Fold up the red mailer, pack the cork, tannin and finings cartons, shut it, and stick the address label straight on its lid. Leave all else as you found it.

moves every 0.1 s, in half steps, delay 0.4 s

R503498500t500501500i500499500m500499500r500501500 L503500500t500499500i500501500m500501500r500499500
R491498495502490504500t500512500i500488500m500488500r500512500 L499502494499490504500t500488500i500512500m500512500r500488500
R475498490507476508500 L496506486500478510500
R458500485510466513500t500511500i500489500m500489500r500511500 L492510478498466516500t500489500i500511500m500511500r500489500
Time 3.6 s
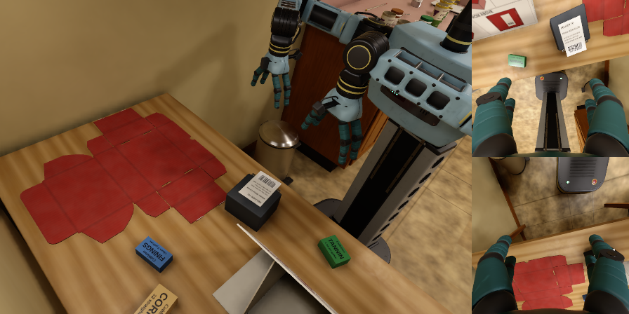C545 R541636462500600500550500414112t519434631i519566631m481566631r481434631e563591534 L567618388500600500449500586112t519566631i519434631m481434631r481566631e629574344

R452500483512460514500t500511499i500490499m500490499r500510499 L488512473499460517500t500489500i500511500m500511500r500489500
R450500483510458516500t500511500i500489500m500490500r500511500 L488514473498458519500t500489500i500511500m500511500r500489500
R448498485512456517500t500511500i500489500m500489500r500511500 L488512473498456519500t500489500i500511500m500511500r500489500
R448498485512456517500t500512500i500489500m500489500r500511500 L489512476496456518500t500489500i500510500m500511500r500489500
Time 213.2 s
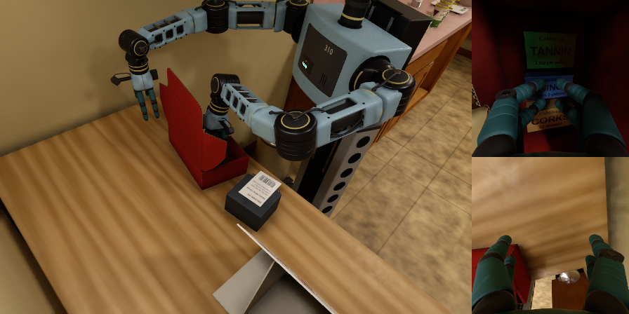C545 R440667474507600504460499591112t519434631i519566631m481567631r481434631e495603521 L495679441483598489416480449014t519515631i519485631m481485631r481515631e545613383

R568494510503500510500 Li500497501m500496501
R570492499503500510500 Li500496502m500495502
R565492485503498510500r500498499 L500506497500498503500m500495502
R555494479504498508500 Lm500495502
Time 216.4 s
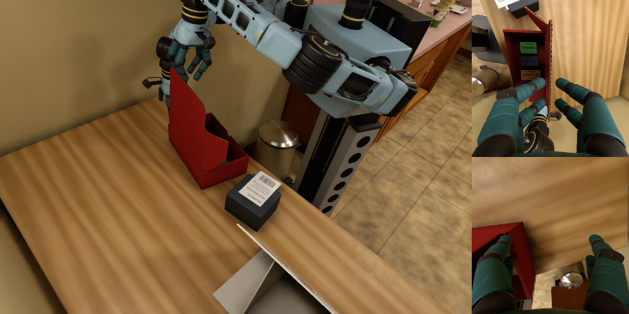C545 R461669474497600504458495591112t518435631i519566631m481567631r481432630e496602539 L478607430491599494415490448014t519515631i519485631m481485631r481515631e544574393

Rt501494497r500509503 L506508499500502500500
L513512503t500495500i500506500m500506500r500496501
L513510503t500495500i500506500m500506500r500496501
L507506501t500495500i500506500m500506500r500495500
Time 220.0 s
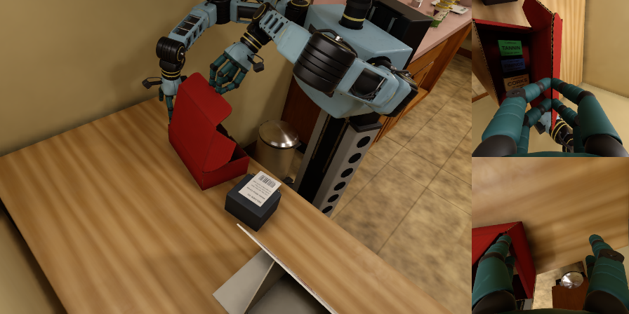C545 R461669474497600504459495591112t519434631i519566631m481567631r481433631e496603539 L500624443446577467434437460000t519506631i519495632m481496631r481507631e548571388

L489552491495500506500t500490496i500516492m500515493r500485493
L480550487490500515500t500494498i500510495m500508496r500491496
L472544481487500523500m500509496r500490496
Rr500519504 L466536478485500526500t500492497i500512494m500511495r500489495
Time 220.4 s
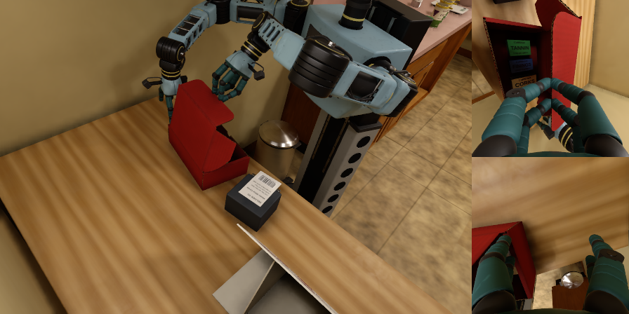C545 R461669474497600504459495591112t519434631i519566631m481567631r481433631e496603539 L502631444448580469432440459000t519505631i519495632m481496631r481506631e546574388

Rt500495497 L466534478485500526500i500514493m500513494r500487494
L470532479487500523500t500491496i500515492m500514493r500486493
L481524488492502517500t500490495i500516491m500515492r500485492
Rr500518505 L491512493t500489495i500517491m500516492r500483492
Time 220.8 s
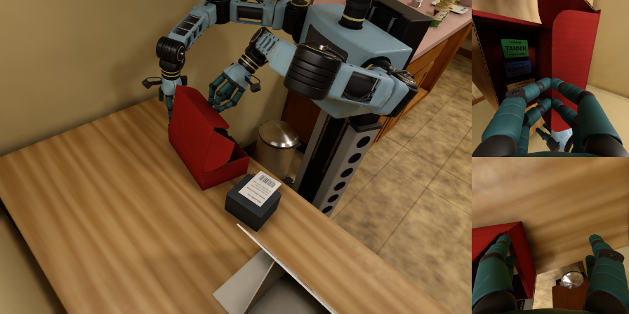C545 R461669474497600504459495591112t519434631i519566631m481567631r481433631e496602539 L499639442443574465436433462000t519506631i519495632m481495631r481507631e544577390

Li500518490m500517491r500482491
Rr500519506 L500502497500500500500t500488494i500520489m500518490r500481490
Lt500487493i500521488m500519488r500480489
Lt500486493i500522487m500521488r500479488
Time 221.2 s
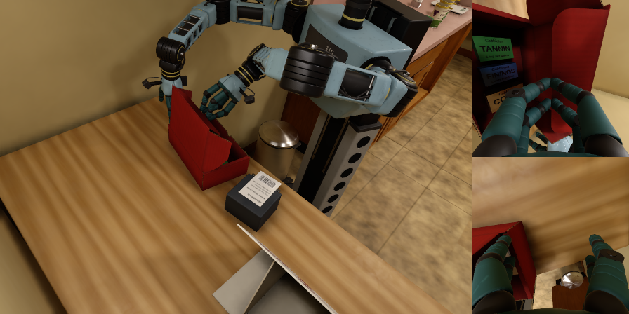C545 R461669474497600504459495591112t519434631i519566631m481567631r481434630e496603539 L493644439433562460446422468000t519506631i519495632m481496631r481507631e543579393

Li500523486m500522487r500478487
Rt500495499 Lt500485492i500524485m500522486r500477486
Rr500520506 Lt500484492i500525485m500523486r500476486
Lt500484491i500526483m500525484r500475485
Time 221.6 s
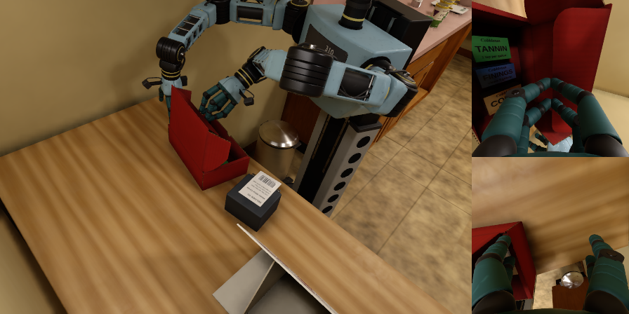C545 R461669474497600504459495591112t519434630i519566631m481567631r481433630e496603539 L493645439432561459447421469000t519505631i519495632m481496631r481507631e543579393

Lt500483491i500527483r500474484
Lt500482490i500528481m500527482r500473483
Li500529481r500472482
L501498498501500498500t500481489i500530479m500529480r500471481
Rt499494497r500520506 L508484503507500488500t500480488i500531478m500529479r500470480
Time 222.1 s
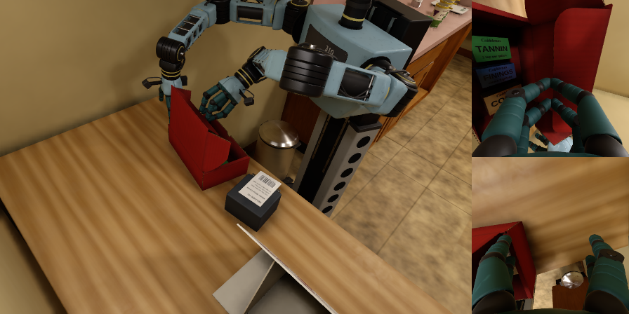C545 R461669474497600504459495591112t519434632i519566631m481567631r481434631e496602539 L493645439432561459447421469000t519505630i519495632m481496631r481506631e543579393

L517468508513498477500i500532477m500530478r500469479
L520456510518498471500t500479487i500533476m500531477r500468478
L523448510519500469500t500478487i500534475m500532476r500467477e519478469
L523430500515500474500t500478486i500535473m500533475r500466475
Rr500521505 L523416493511500483500t500477486m500534474
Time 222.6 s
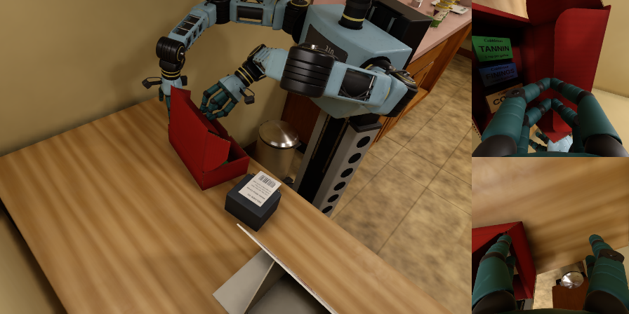C545 R461669474498600504459496591112t519434631i519566631m481567631r481433631e496602539 L494643440435565461444424467000t519504630i519495632m481496631r481506631e543579392

L517434491505500491500
Rt500495497 L509464495
Lt500483490i500529480m500527481r500472482
Rt500494497 Lt500489494i500520488m500518489r500481489
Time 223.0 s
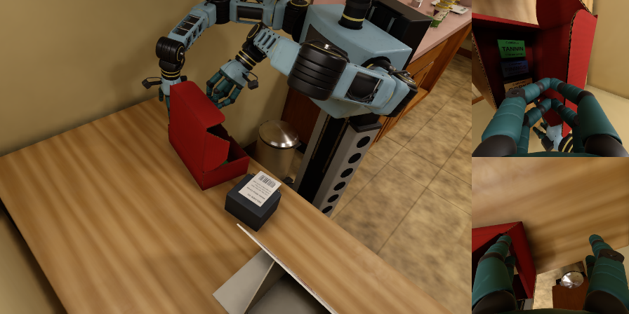C545 R461669474498600504459496591112t518434631i519566631m481567631r481433631e496602539 L498633441447578468433438459000t519504630i519495632m481497631r481506631e546575387

Lt500496497i500510494m500508495r500491495
L501500498t500500499i500504497m500502498r500498498
Lt500500499i500503497
L510492477503508500500t500503500i500500499m500499499r500501499
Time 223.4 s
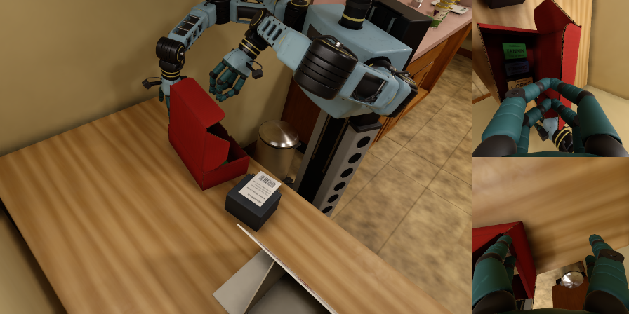C545 R461669474498600504459495591112t519435631i519566631m481567631r481434631e496602539 L500627440449580469431440459000t519504630i519495632m481496631r481506631e549572385

L524480440507522498500t500515502i500486501m500485501r500514501
Rt500494498 L537468404511534496500t500527501i500471501m500470501r500528501
L545464385512540494500t500529500i500468500m500468500r500530500
Rr500522506 L542466383512540494500
L531470390513540493500i500489499m500489499r500510499
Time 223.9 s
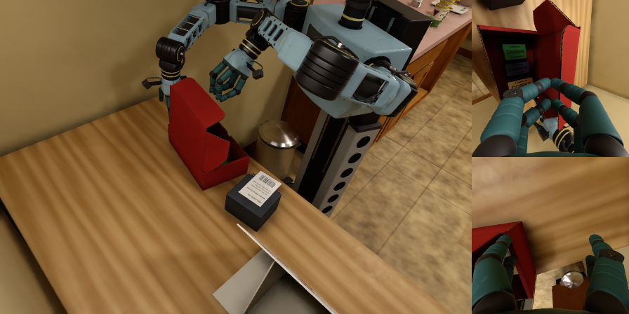C545 R461669474498600504459496591112t519434630i519566631m481567631r481433631e496602539 L500626438448580471430440460000t519508630i519493631m481494630r481509630e549572384

L515480400516538490500t500502500
L498490409518536486500m500499500
Rt499493498 L484498416521536483500
L476502420524534483500i500501500
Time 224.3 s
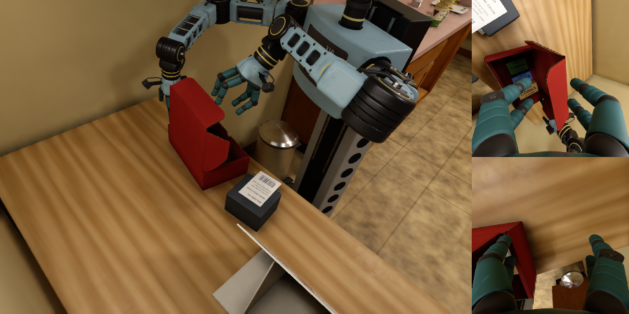C545 R461669474498600504459495591112t519434631i519566631m481567631r481434631e496602539 L507620420446583489421445474060t519538631i519462631m481463631r481538631e568575360

L474504423524534483500m500501500r500499500
Rr500520505 L474504423524534483500t500499500e516520492
Rt500493497 L473508428522534485500e496514499
L472514435521534483500
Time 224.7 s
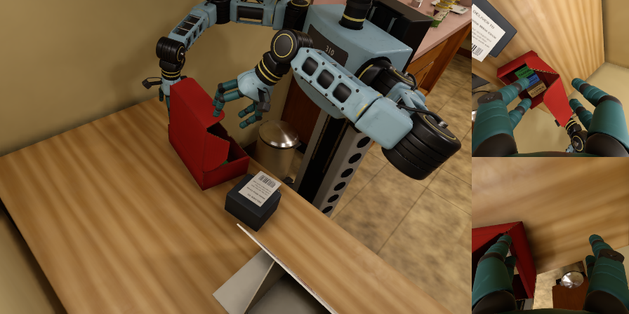C545 R461669474498600504459495591112t519434632i519566631m481567631r481434631e496602539 L507618405453588511412454487062t519539631i519461631m481461631r481539631e587584348

L473532456517526488500
Rt500493496 L477552484511516493500
L480572510
Rr500519505 L480584525
